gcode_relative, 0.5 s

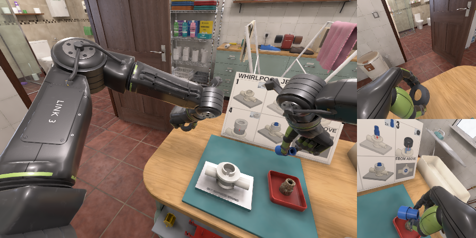R 549 -64 156, 3 9 -100, 65 -76 -5, 10, tips 15 29 124, 16 62 125, 7 45 62, -10 42 56, -22 42 51. L 533 276 133, 42 5 -91, 2 -100 -5, 42, tips 15 -18 124, 23 -75 125, 6 -75 125, -10 -43 56, -22 -42 51. Base. Camera 99 47 489, 71 43 -56, 52 -85 0

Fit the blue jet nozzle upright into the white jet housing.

T1 G91 G1 X-47.3 Y-5.7 Z-2.3 A-8.4 B9.7 C-16.4 S0.0
T2 G91 G1 X0.0 Y0.0 Z0.0 A0.0 B0.0 C0.0 S27.8
